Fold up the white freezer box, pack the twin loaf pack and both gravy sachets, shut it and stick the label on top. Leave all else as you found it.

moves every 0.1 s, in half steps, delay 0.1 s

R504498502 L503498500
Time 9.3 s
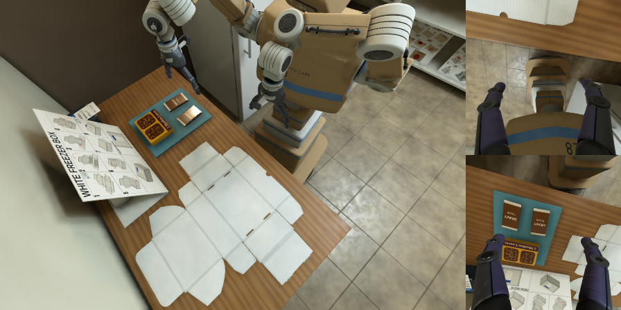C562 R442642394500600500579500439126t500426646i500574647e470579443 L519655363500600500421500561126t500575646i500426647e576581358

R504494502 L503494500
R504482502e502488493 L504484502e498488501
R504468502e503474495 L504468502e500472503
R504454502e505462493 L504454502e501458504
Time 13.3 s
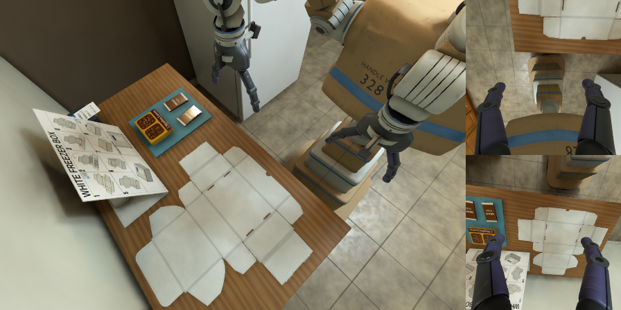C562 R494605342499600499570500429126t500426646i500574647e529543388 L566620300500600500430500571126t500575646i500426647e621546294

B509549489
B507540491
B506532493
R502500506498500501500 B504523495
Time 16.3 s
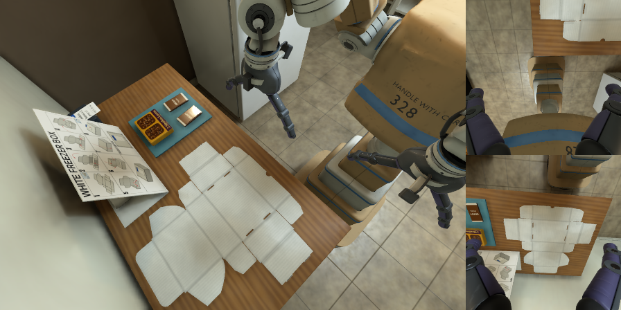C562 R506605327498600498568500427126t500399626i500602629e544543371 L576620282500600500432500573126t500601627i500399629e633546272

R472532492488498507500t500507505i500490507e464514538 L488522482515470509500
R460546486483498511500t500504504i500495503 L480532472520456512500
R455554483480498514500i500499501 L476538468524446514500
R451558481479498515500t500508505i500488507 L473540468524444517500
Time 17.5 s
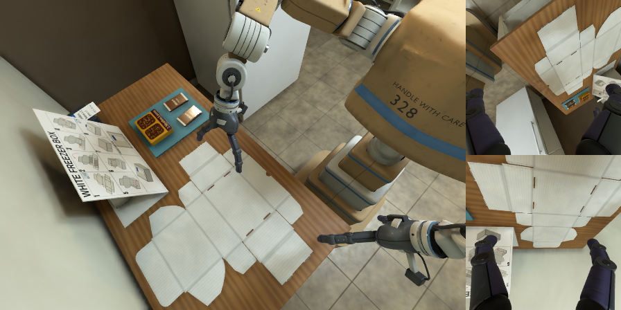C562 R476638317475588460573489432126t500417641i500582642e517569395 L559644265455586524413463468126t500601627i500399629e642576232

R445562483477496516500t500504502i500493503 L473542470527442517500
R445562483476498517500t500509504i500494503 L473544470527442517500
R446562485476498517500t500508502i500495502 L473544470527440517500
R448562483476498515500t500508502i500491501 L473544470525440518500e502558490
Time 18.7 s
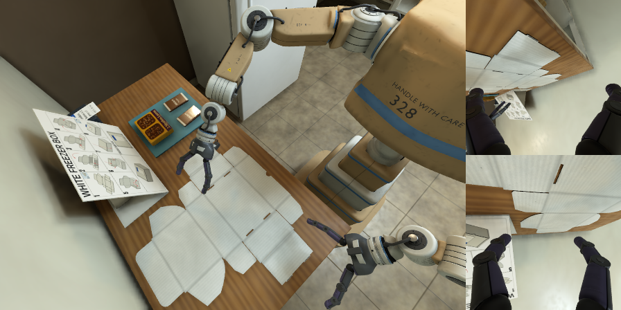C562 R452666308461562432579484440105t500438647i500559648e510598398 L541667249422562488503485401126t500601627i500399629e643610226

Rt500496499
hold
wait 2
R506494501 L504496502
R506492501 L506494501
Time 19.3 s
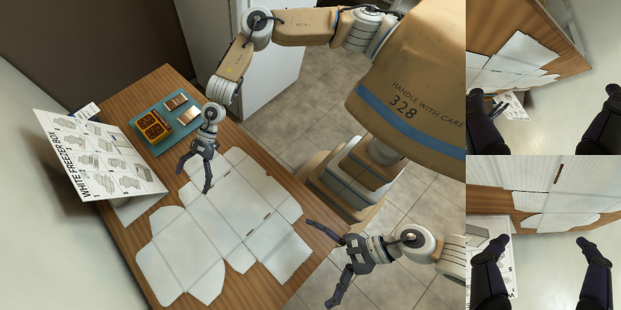C562 R452666308461562432579484440114t500434646i500565647e510598398 L541667249422562488503485401126t500601627i500399629e643611227

R506492501
hold
hold
R503500500 L503498500
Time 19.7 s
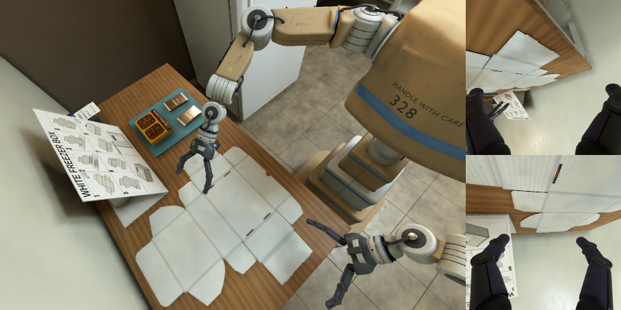C562 R452665308461562432579484440114t500434646i500565647e510598398 L542667249422562488503485401126t500601627i500399629e643610226

R503512500 L500506500
R503530500 L497520500
R504560502500502500500 L492542499501500502500
R503580500 L489560499
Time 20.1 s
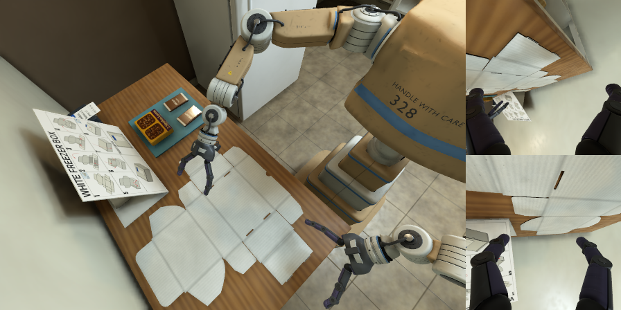C562 R452670308461562432579484440114t500434646i500565647e510600397 L541670248422562488503485401126t500601627i500399629e643612227

R504576502 L487566500
R503554500 L489560499
R503532500500502503500e502522477 L494540499e489520515
R504520502 L502524499
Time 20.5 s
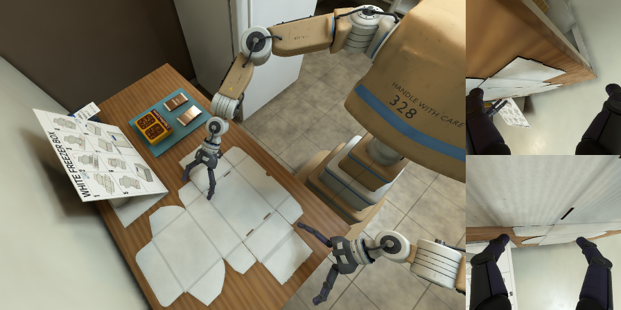C562 R452684308461563433578484440114t500434646i500565647e510609393 L538683248422562488503485401126t500601627i500399629e641620230

hold
R504504502 L503502500
R504502502500500497500
hold
L503498500500502500500
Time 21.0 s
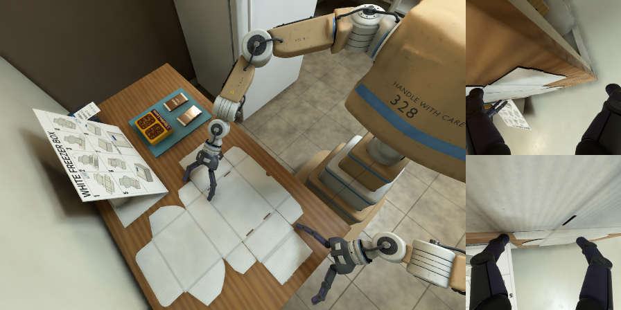C562 R452686308459562433578486439115t500433646i500565647e510610392 L538685248422561488503485401126t500601627i500399629e640621231

hold
hold
R510500502 L500500500
R517498502 L496506501
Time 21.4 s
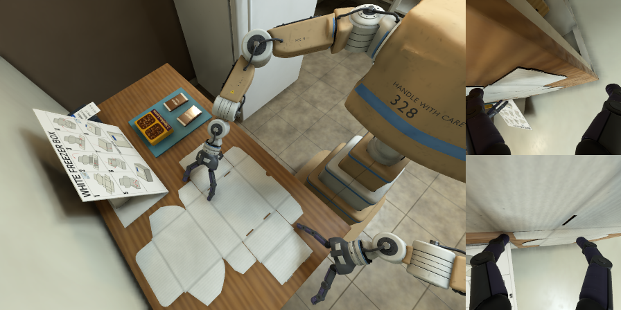C562 R452686308459562433578486439115t500433646i500565647e510610392 L538685248422561489502485401126t500601627i500399629e640621231

R521500501t500501500 L494508502
R521500501 L491508502
Rt500502500 L490504500
R510500500 L491502502
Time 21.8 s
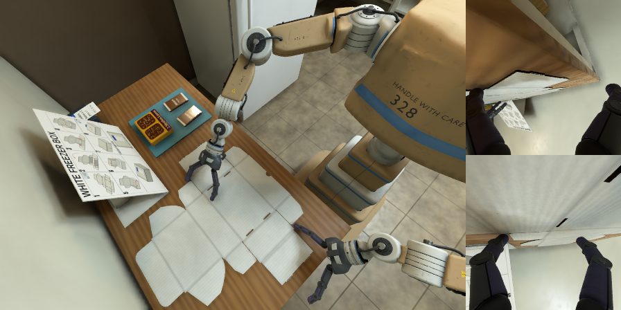C562 R455686308459562433578486439116t500433646i500565647e510609393 L535687248422561489502485401126t500601627i500399629e639622232

R512500498502500496500t500503501 L500500500i500499499
R516500497 L509500498500502500500
R520500496502500493500 L515498496500506500500
R525500495502500493500t500504501 L517498496499508498500
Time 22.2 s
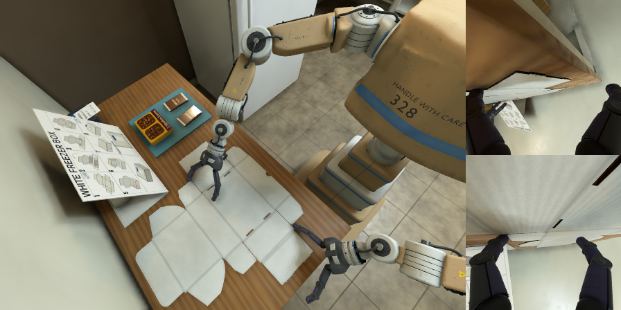C562 R456686307459563434578486439116t500432646i500565647e510609393 L535688248422562490502486401126t500601627i500398629e638622233

R531500493505500491500 L520498496499510498500i500498499
R535498492505500491500 L522498495499510498500
R544498490507500489500 L528498493500512497500i500499499
R548498489507500486500t500505502 L533498493499514496500
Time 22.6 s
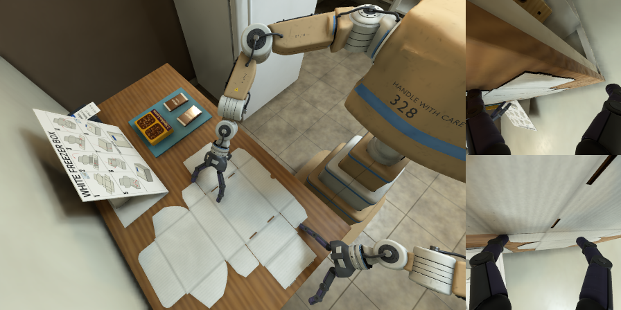C562 R461685306462567436577485438116t500432646i500565647e510607393 L539688248422563495495486401126t500601627i500396628e641621230

R555498486510500484500 L539498494499518496500i500501500
R561498483512500483500 L543498493499522496500
R570498481513500481500t500505501 L549500491499524496500
R576498482513500481500t500506501e502478467 L554500490499524496500
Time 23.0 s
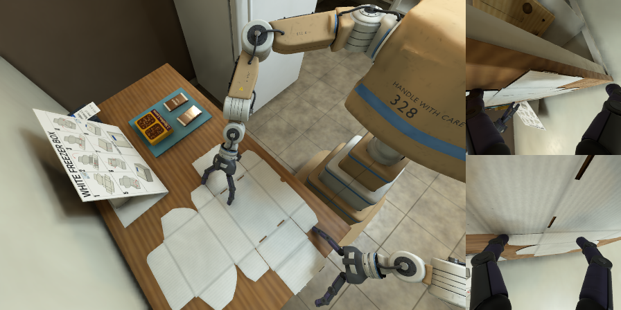C562 R471685303468574442575483437116t500433646i500565647e510603391 L547688246424565505482486403126t500601626i500399629e648619226

R582498480513500479500e503480459 L558500491498528494500
R585498477515500477500e505478452 L562500493498530494500i500498498
R588500475517500476500 L566500495496530493500i500497498
R589500476517500476500 L567500494496530493500
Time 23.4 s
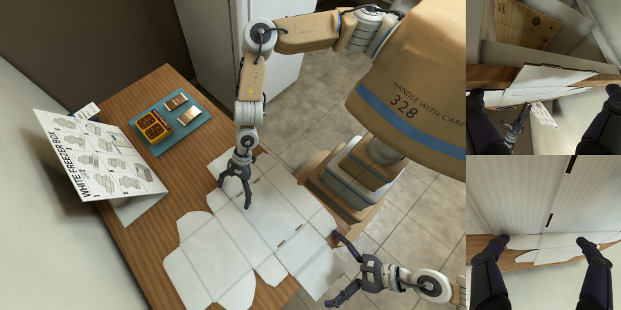C562 R487684299477583450573481435114t500434646i500565647e510598384 L558688245429568519463487408126t500601626i500399630e656615222

R588500477517500476500 L567504497498530494500
R584500480517500476500 L566508498498530494500
R579500479515500477500 L561506502496528495500
R579502479513498479500t500504501 L559500503496528495500i500501501e521478494
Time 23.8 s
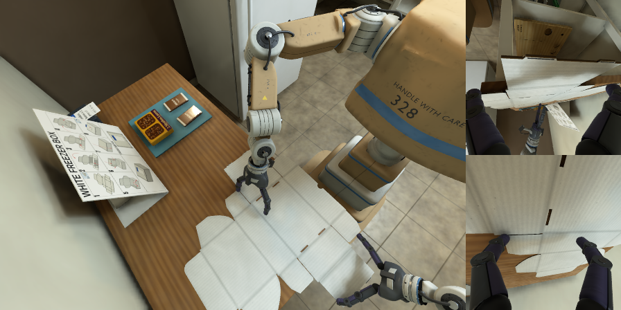C562 R503684295489591460570479432114t500434646i500565647e512595374 L572690245437571531444487418126t500601626i500396627e664612219

R571502483513500481500 L554498502496524495500i500502501
R565502485512500483500t500504501 L549498503498522494500
R555500486509500482500 L544498503499518496500
R550500488507500484500 L538498502497516497500
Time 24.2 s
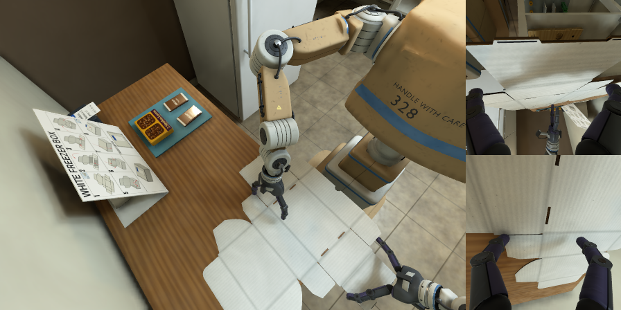C562 R517684291499595469568478430114t500434646i500565647e516594364 L583690245445574539431487429126t500601626i500399629e669608218

R544502490507500486500 L534498503497514497500
R538502492507500489500e513502471 L528498506497512497500i500498499
R530502496504500492500e513498479 L521498503499510498500
R524502498501500492500e508502488 L518498503499508498500i500499499
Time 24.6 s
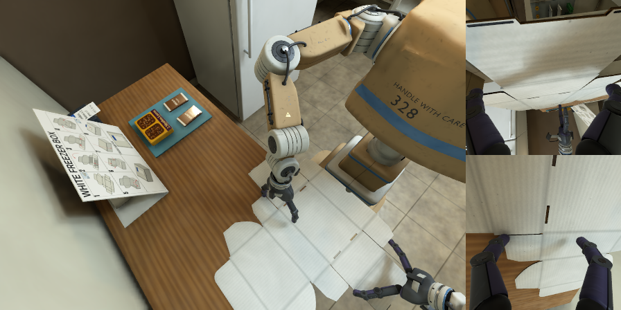C562 R524684289505597475567478429114t500434646i500565647e519594358 L590690246450576543425487436126t500601626i500397628e672606217

R522502498501500492500e502508490 L515498503499506498500
R517502499 L511498504499504498500i500501500
R513502500501500494500
Rt500503502 L503496503
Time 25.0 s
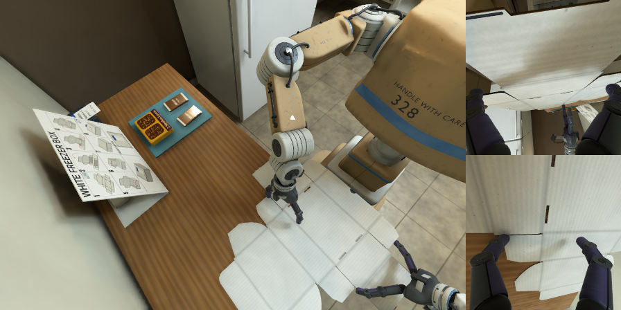C562 R527684288508597477566478428115t500434646i500565647e521594355 L592690246453576544422487439126t500601626i500399629e673605217

Li500498499
L500496503500500500500
Rt500505501 Li500498499
Li500501500
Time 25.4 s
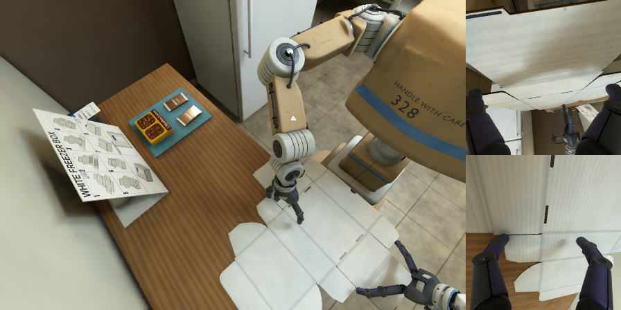C562 R528684288508597477566478428115t500433647i500565647e521594355 L593690246453576545422487439126t500601626i500397628e673605217

hold
hold
L500498503
L498498504i500498499
hold
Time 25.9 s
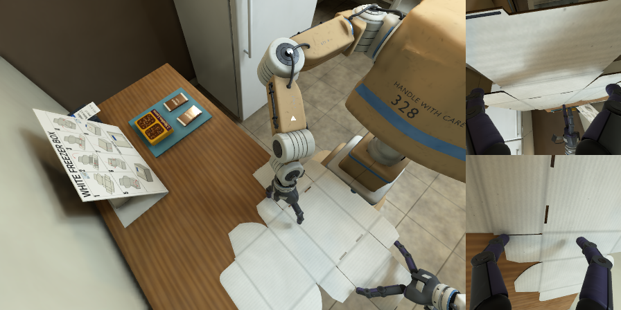C562 R528684288508597477566478428115t500433646i500565647e521594355 L593690246453576545422488439126t500601626i500399630e673605217

Rt500505501 Li500498499
hold
Li500501500
R503496503 L500498497503498500500
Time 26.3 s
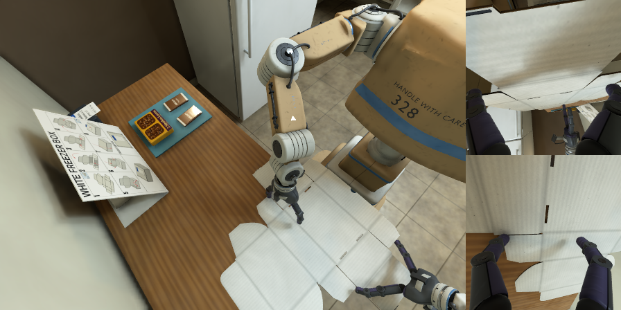C562 R528684288508597477566478428115t500434646i500565647e521594355 L592690246453576545422487439126t500601626i500396628e673605217

R503484503 L501498486508498504500
R504474502 L499500477514498507500
R507470502 L501504476515496506500
R513476500501502502500t500498500 L500512482514496501500
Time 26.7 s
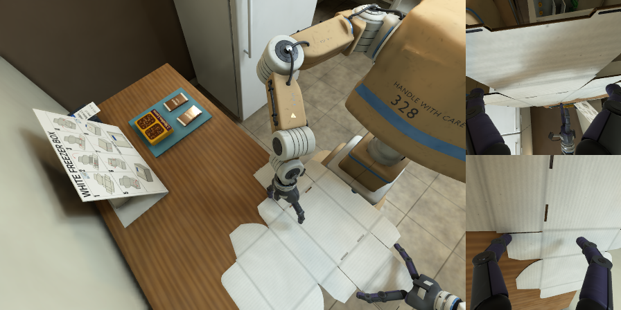C562 R528681288509597477566477428111t500438647i500565647e521592355 L592691243450572549423489437126t500601626i500399630e674606217

R520486496503502503500t500496499 L502520493512498495500i500498499
R537496488508502506500 L500526500509500492500
R560504479512502508500 L500528503508500491500
R581510472516504513500 L501522502505500493500
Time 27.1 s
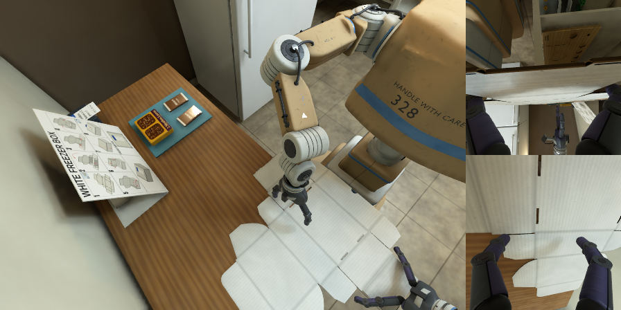C562 R534679286506598480565481427114t500434646i500565647e523590352 L592695241452569554423497436126t500601626i500397628e672610218

R594512467518504516500 L501510502
R588512469517504514500
R569510477512504511500 Li500501500
R542516489506502508500
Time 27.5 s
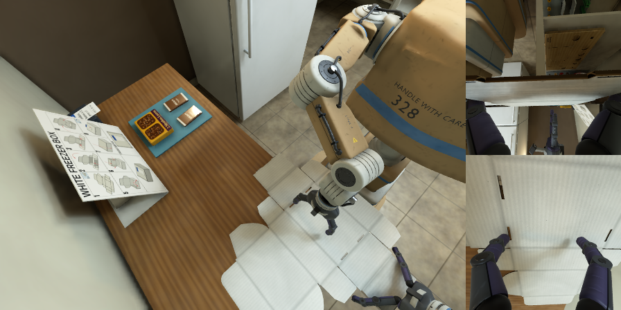C562 R551682279496600492565496424114t500434646i500565647e539591336 L592698241453569556423500436126t500601626i500397628e669612219

R520524496504500505500
R508528501
R504524502 Li500498499
R503516503
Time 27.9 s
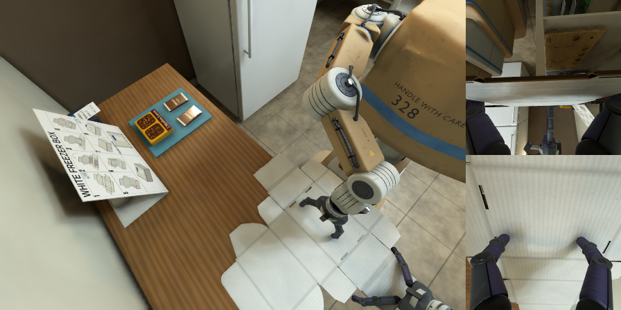C562 R555687278493600495564500423115t500434646i500565647e547595330 L592698241454569555423500436126t500601626i500399630e669612219

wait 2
Ri500501500
Li500501500
L496496508
Ri500502500 L490496516
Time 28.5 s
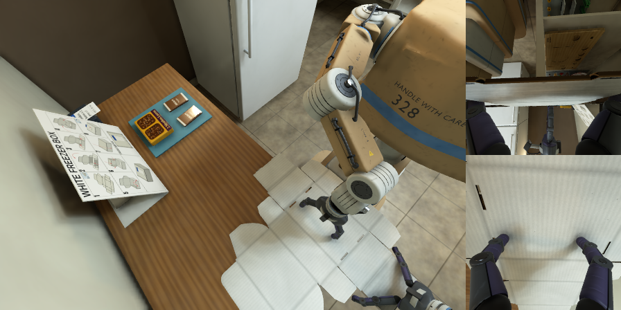C562 R555687278494600494564499423115t500433646i500565646e546596330 L592698241454569555423500436126t500601626i500397628e669612219

L483496524
Rt500502501 L480496526
L482490525
L487484519i500498498
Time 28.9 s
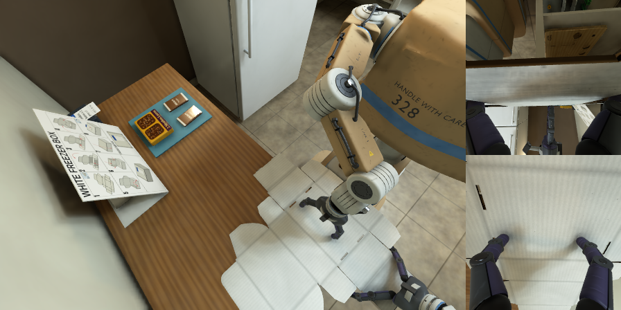C562 R555687278494600494564500423115t500433646i500565646e546596330 L589698245454569555423500436126t500601626i500399630e667613219

L489474515i500497498
Ri500502501 L488464517
Ri500503501 L484458521i500497498
L482454522
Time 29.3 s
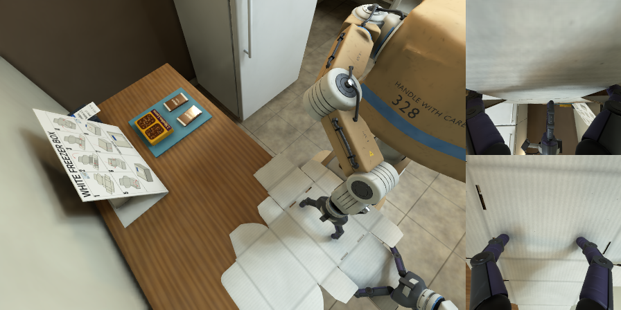C562 R555687278494600494564500423115t500433646i500565646e546596330 L587693247453569555424500435126t500602626i500397628e667611219

Rt500502501i500503500 L480454526
L480456529i500501501
Ri500503499 L477464532i500502501
L471468537i500502501
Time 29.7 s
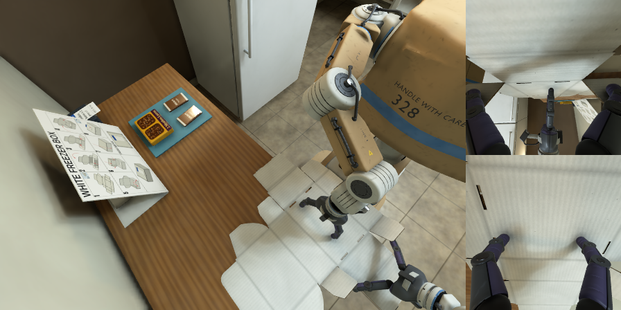C562 R555687278494600494564499423115t500434646i500565647e546596330 L584685252453569555423500436126t500602626i500396627e666607218

L469480538e468490505
Rt500502500e509502495 L467488542
L469502541
Ri500504499 L470512540
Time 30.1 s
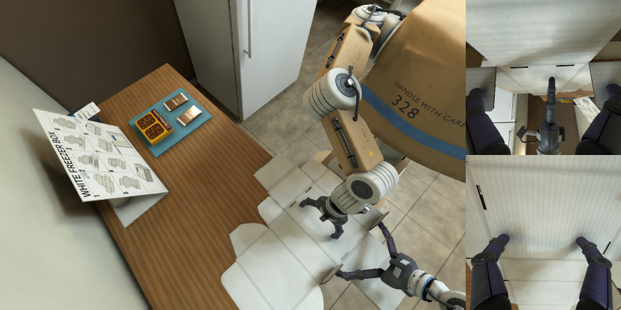C562 R555687278494600494564500423115t500434646i500565647e547595330 L577681259454569555423500436126t500602626i500399629e661605219

Ri500503499 L474522534
L477528529
Rt500502501 L483528524
L488528517i500498499
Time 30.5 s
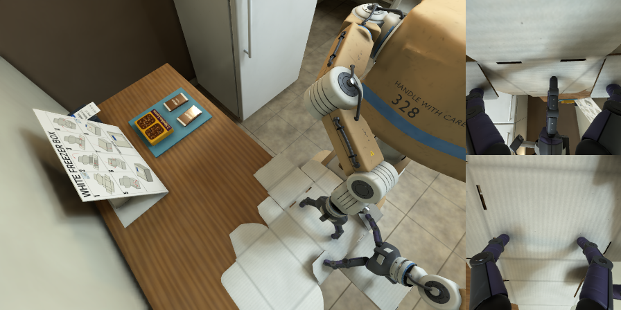C562 R555687278493600494564500423115t500434646i500566646e547595330 L572685265454569556423500436126t500602626i500399629e654609222

L493518511i500498498
L498510507
hold
hold
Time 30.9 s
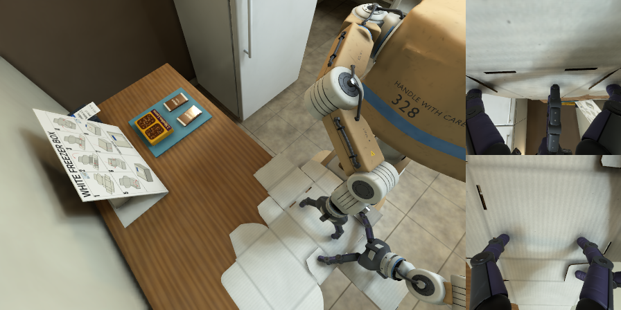C562 R555687278493600494564500423115t500434646i500566646e547595330 L570690268454569556423500436126t500602626i500397628e652612223

Ri500503500
L501496502t500497502i500503503
L503488497t500494504i500509507
Ri500502500 L510476490t500487509i500521514
L519462479t500478513i500537519
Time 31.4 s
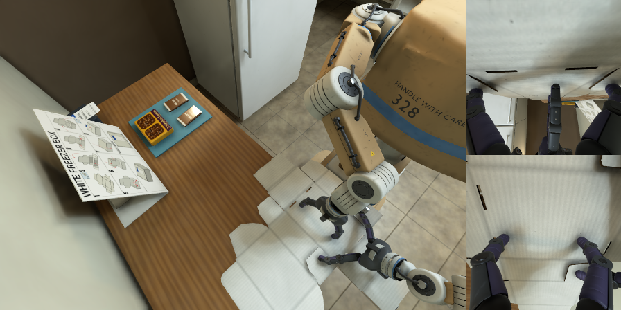C562 R555687278493600494564500423115t500434646i500566646e547595330 L570689267454569556423500436126t500600627i500399630e652611223

L527458470t500470514i500549516
L533462465501500502500t500471512i500546509
L539474465504500502500t500484506i500525502
L541488469507500505500t500506499i500490497
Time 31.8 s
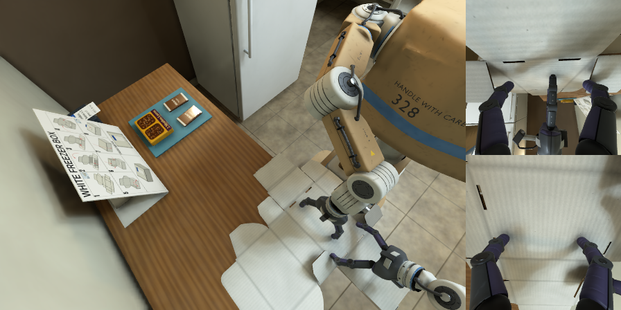C562 R555687278493600494564500423115t500434646i500566646e547595330 L576682262453569555423499436105t500569644i500448650e659606220

L546498480508502506500t500520494i500464492
Rt500503501 L549506496504502507500t500522493i500460490
L551510512499502508500t500507499i500479495
Rt500503501i500501501 L550514526496502508500t500502500i500483494
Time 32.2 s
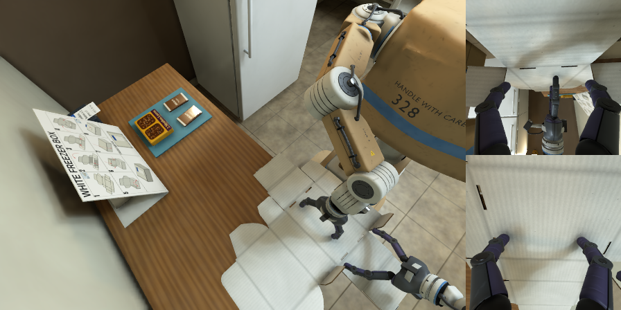C562 R555687278493600494564500423116t500433646i500567646e547595330 L584681257450565558423498436126t500582641i500431646e670607218

Ri500498501 L541526531492502512500t500496503i500490497
Ri500496502 L524540527487504519500t500504498i500483492
Rt500505501i500491503 L507540518484498521500t500499500i500496498
Rt500510502i500482504 L497528518488488517500t500504497i500497497
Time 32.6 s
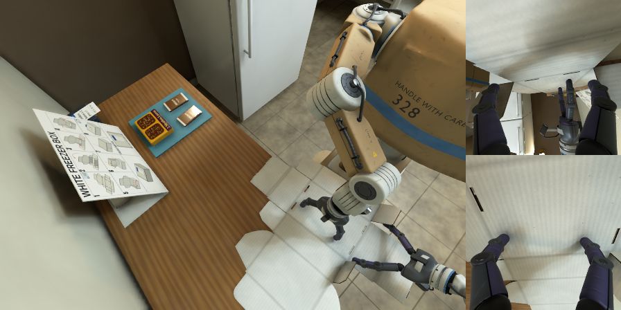C562 R556687278493600495564501424121t500434646i500571646e548595329 L592686261445563555423488437126t500583642i500416642e678611218

Rt500517503i500471505 L492514519495480509500
Rt500523503i500463504 L491504518500478503500e504514502
Ri500466504 L492500512501484502500
Rt500515502i500474503
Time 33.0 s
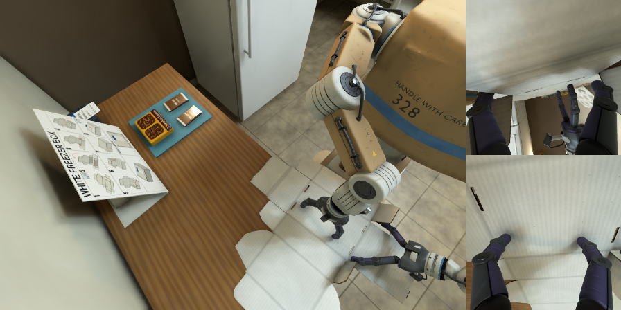C562 R556687278493600494564500423108t500438647i500563648e547595330 L591690264435561545432479430126t500587639i500414639e681616219

Rt500506501i500486501
Rt500501500i500493500
Rt500498499i500497500
R498516507t500495499i500502500 L500496503502500499500i500501500
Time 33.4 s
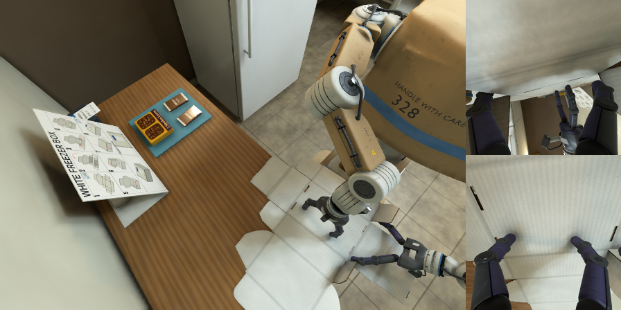C562 R556686278494600494564499423095t500444648i500556648e547595330 L590690265433560544434479428126t500587639i500413639e681616219

Rt500494499i500504500 L503492503506500498500
Ri500505500 L501486502512500495500t500499501i500502501
Rt500493500i500506500 L500480500519500492500
L496476498524502485500
